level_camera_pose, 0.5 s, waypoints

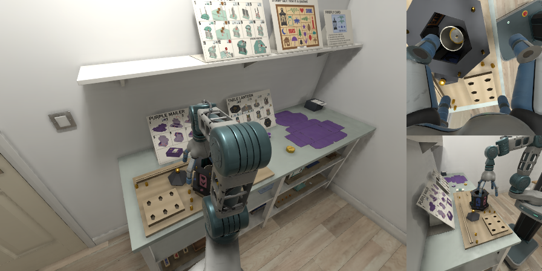R -10 546 522, 0 100 0, -54 0 -84, 156, tips 0 -87 158, 88 0 158, 0 88 158, -88 0 158. Base. Camera 752, 0 58 81, 100 0 0
R497637381500600500446500416156t500500500i500500500m500500500r500500500 B500500500

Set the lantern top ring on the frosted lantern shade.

R492641375501600501440501420117t500522499i478500499m500480499r522500499
